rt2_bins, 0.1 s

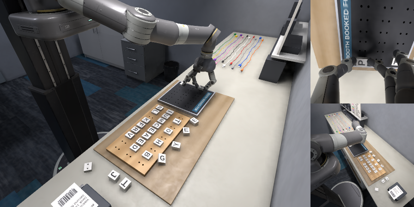R 604 390 846, 0 -1 -100, -99 16 0, 29, tips 0 -28 176, 30 95 176, 0 24 178, -30 95 176. Camera 755 -492 1373, -36 71 -60, 90 44 -2

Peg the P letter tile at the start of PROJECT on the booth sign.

0 128 128 126 128 128 128 231 128 128 128 128 128 128 128 128 128 128 128 128
